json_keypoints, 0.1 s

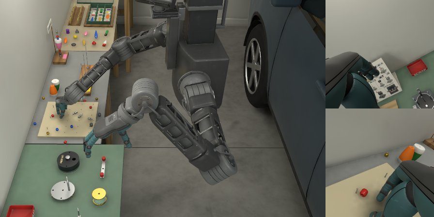R 629 -242 25, 22 9 -97, 40 -92 0, 11, tips 15 29 124, 15 65 125, 6 43 74, -10 40 66. L 382 529 552, 0 0 -100, -100 0 0, 96, tips 15 12 123, 21 -106 124, 4 -106 125, -13 -107 122. Base. Camera 375 1339 1389, -14 -75 -65, -99 15 4
{"right": {"points": [602.1, -253.3, 141.6, 622.4, -228.2, 25.0, 634.7, -256.6, 25.2], "thumb": [15.3, 28.5, 124.1], "index": [15.2, 65.4, 125.4], "middle": [6.2, 43.4, 73.8], "ring": [-10.0, 40.2, 66.1]}, "left": {"points": [382.1, 528.9, 671.6, 324.1, 529.0, 551.6, 440.1, 528.9, 551.6], "thumb": [15.0, 12.0, 123.1], "index": [21.1, -105.6, 124.2], "middle": [4.0, -106.2, 125.3], "ring": [-12.6, -106.9, 121.5]}, "base": [0.0, 0.0, 0.000]}

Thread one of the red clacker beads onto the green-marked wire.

{"right": {"points": [602.0, -253.7, 145.6, 622.2, -228.5, 29.0, 634.6, -257.2, 29.2], "thumb": [15.3, 28.4, 124.2], "index": [15.0, 65.3, 125.4], "middle": [6.6, 43.6, 73.4], "ring": [-10.0, 40.2, 66.2]}, "left": {"points": [381.9, 528.9, 671.4, 323.9, 529.0, 551.4, 439.9, 528.9, 551.4]}}
